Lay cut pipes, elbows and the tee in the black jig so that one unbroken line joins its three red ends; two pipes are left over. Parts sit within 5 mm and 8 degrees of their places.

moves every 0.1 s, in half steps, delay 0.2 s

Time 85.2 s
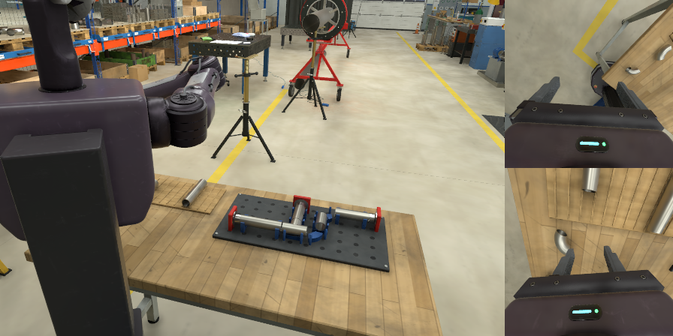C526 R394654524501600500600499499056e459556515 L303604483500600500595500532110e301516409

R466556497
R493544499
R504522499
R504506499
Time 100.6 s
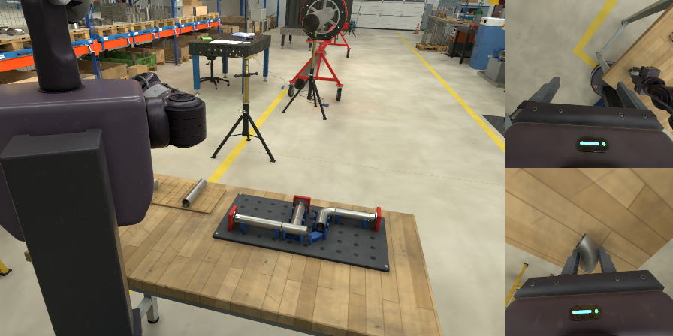C526 R364668490500600500537500407036e428563506 L303604483500600500595500532110e301516409

R580442536
R604472549500498500500
R614490553e609482525
R615498552500498500500e607486515
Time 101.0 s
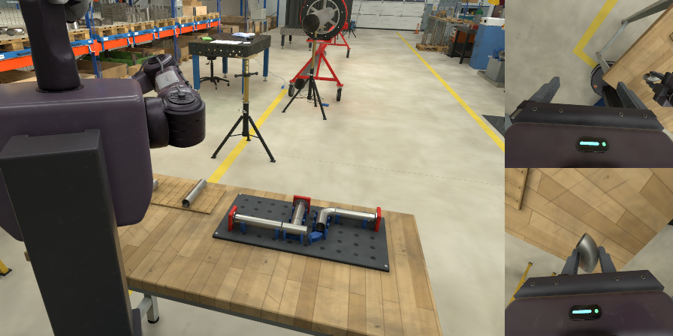C526 R379654497500600500537500407036e445553512 L303604483500600500595500532110e301516409

R614500548e606486505
R616500544500496500500e612488497
R617498542e608490487
R618498538
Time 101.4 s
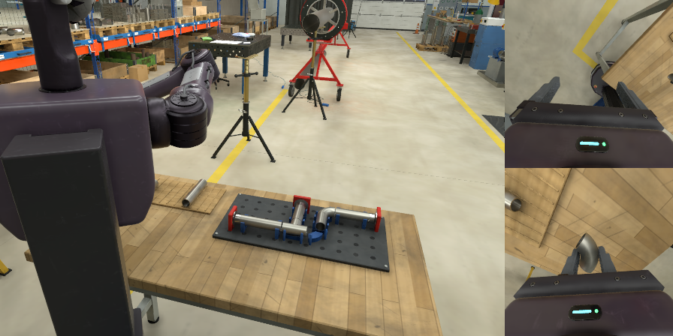C526 R404654508500600500539500408036e470550513 L303604483500600500595500532110e301516409

R621498535499498499500
R623500531500496497500
R621500524
R623498517500498500500e611528439
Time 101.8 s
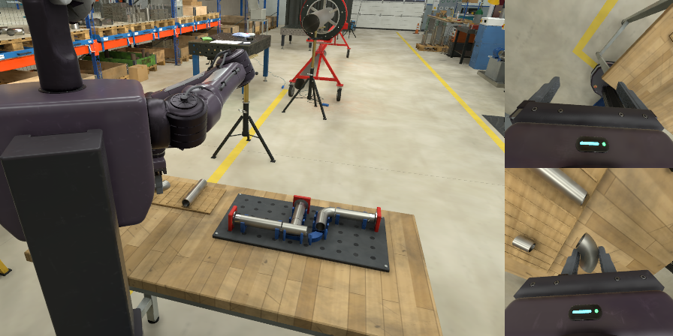C526 R430654516500600499541499409036e495550507 L303604483500600500595500532110e301516409

R624498510500498500500e605532427
R626498503501498499500e596530417
R623498494501496499500e589542407
R622500487e577550399
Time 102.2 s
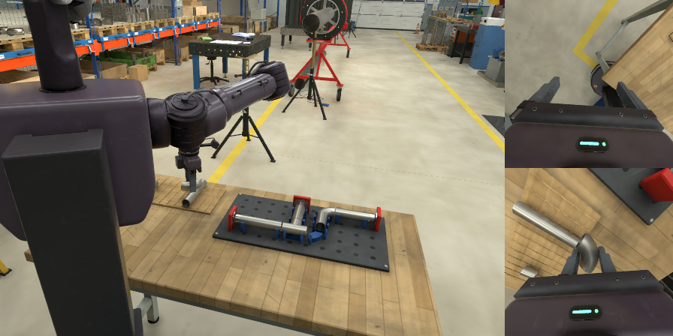C526 R457654519500600500543500410036e519556490 L303604483500600500595500532110e301516409

R623500480500498500500
R620498471500498500500e552552387
R619498464500498497500e536530391 Le503496506
R619500459500498497500e525502400
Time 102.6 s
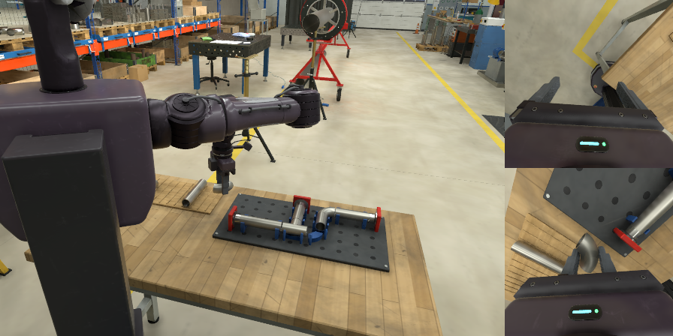C526 R484654515499600500545500411036e535569464 L303604483500600500595500532110e301516409

R616498453e518480401
R614496450501498499500e508462405 Le500500503
R612498446501496499500e499444417
R609498443e494440425
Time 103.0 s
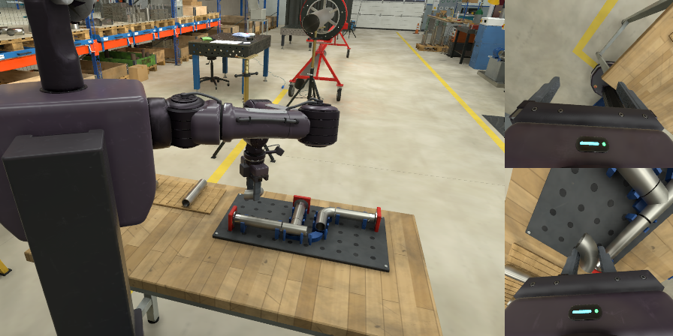C526 R510654505500600500546500411036e539565441 L303604483500600500595500532110e301516410

R607498440500498500500e488440436
R605498436500498500500e484448446
R604496434501498499500e484466449
R598500437501498499500e486480457
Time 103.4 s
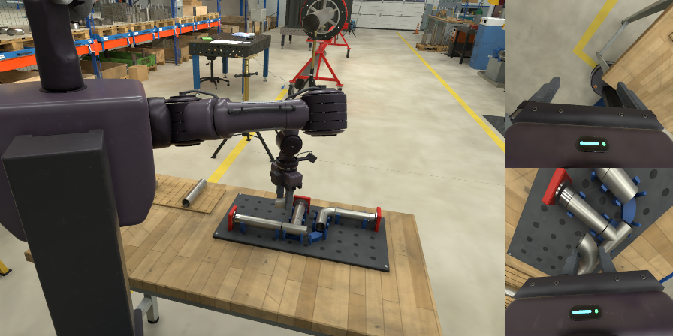C526 R534654492500600500548500412036e536553426 L303604483500600500595500532110e301516410

R588508441e490490473
R561518457499498499500
R528528478
R509524492
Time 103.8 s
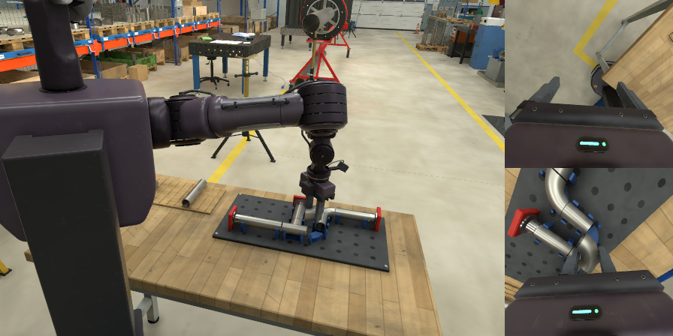C526 R553656481500600500549500413036e534550419 L304604483500600500595500532110e301516410

hold
R497500497
hold
hold
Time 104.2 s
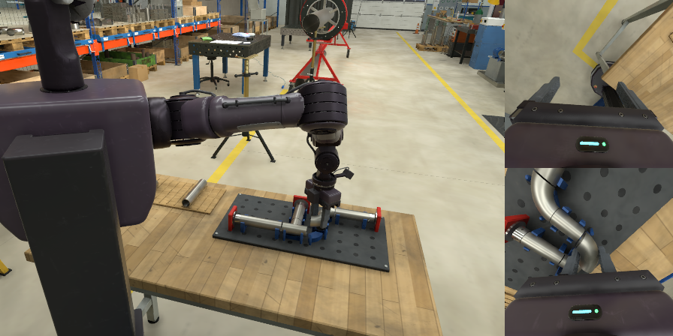C526 R554660480500600499550499413036e534550420 L303604484500600500595500532110e301516410

hold
hold
R496496499
hold
hold
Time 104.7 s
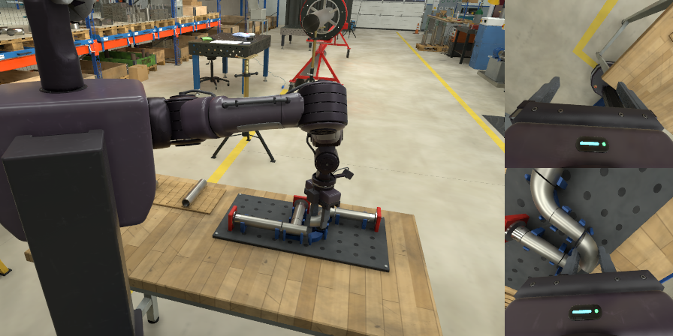C526 R554660480500600499549499413036e534550420 L304604483500600500595500532110e301516410

hold
R496508496501506501500
R494520494501512501500
R496530499
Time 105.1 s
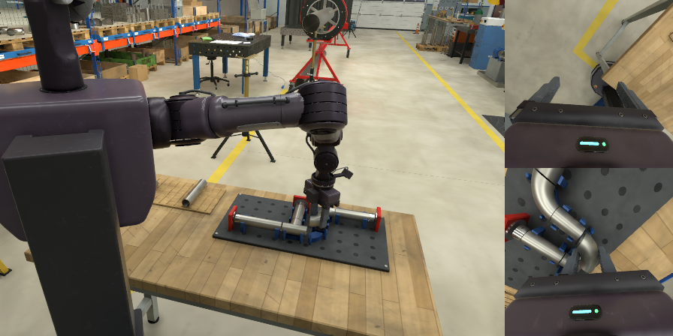C526 R554660480500600500549499413036e534551420 L303604483500600500595500532110e301516410

R496534501
R497532503
R497528503501500499511
R497516500
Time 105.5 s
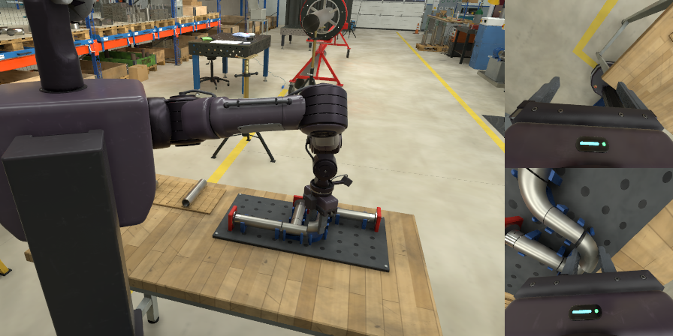C526 R553667480500600500545500411036e536553423 L304604483500600500595500532110e301516410

R497504497500500500500
hold
hold
hold
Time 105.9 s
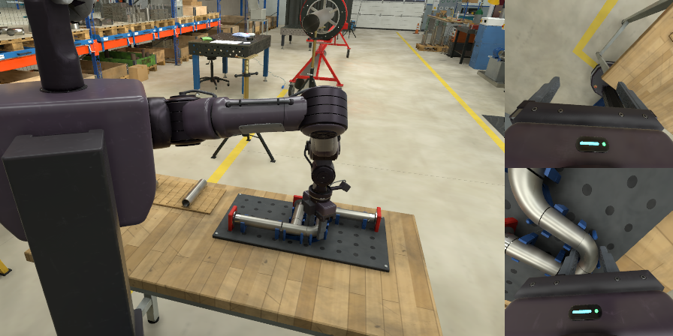C526 R553670480500600500545500411047e536554424 L303604483500600500595500532110e301516410

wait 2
R499468499e496496484
R499436499
R499412496
R499402496
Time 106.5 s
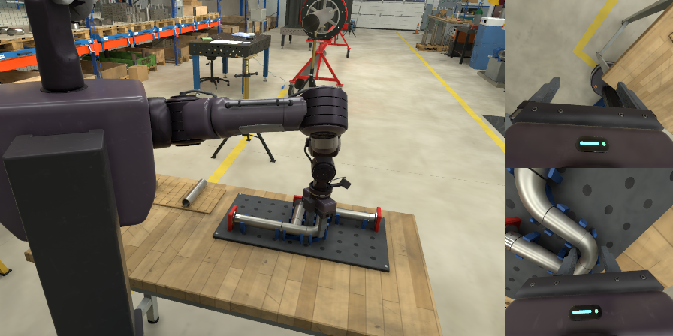C526 R553663481500600500545500411047e535552421 L304604484500600500595500532110e301515410

R499416499e487478479
R499442499e492490486
R499470499
hold
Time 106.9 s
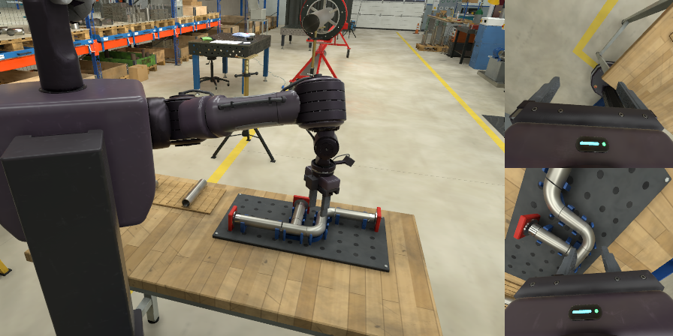C526 R552646480500600500545500411047e532547416 L303604483500600500595500532110e301516410

hold
hold
hold
hold
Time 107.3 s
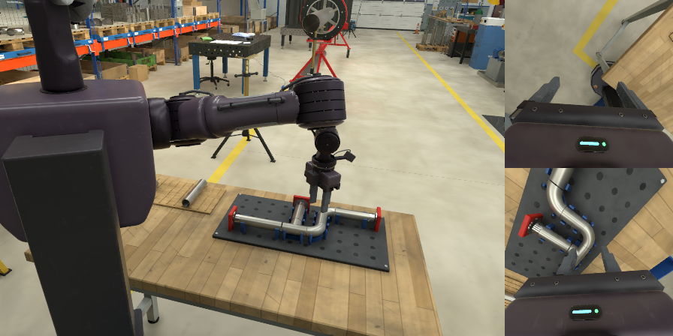C526 R553645480500600500545500411047e532547415 L304604484500600500595500532110e301516410

hold
hold
hold
hold
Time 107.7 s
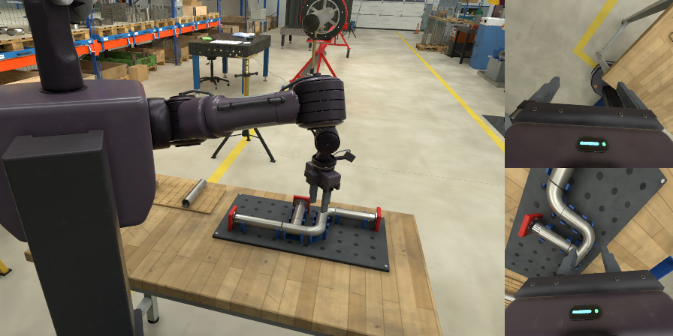C526 R552645480500600500545500411047e532547415 L303604483500600500595500532110e301516410

hold
hold
hold
hold
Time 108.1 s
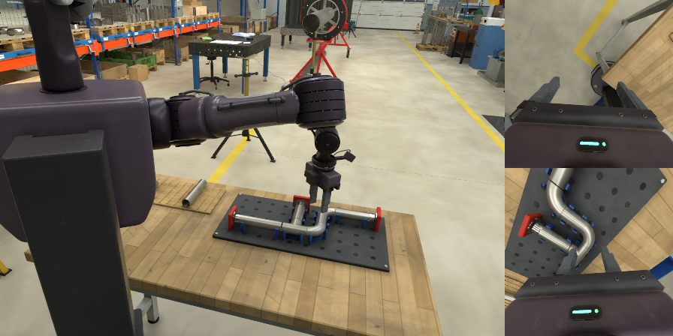C526 R553645480500600500545500411047e532547415 L303604483500600500595500532110e301516410

done
